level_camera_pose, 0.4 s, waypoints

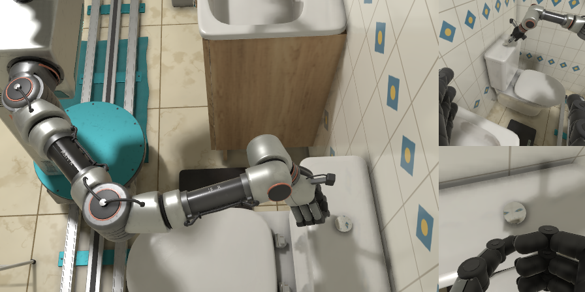R 215 1117 423, 59 79 -18, -17 -9 -98, 0, tips 0 0 145, 23 11 109, 0 11 108, -23 11 109. L -61 817 1022, 37 42 -83, -92 4 -39, 126, tips 0 76 145, 23 -74 147, 0 -74 147, -23 -74 147. Camera 1977, -2 88 47, 100 2 0
R554779356559579482483491402000t500500500i500500500m500500500r500500500 L485704506537542417408504461126t500500500i500500500m500500500r500500500

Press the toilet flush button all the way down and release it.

R556781355559579481482489402000t500499500m500501500
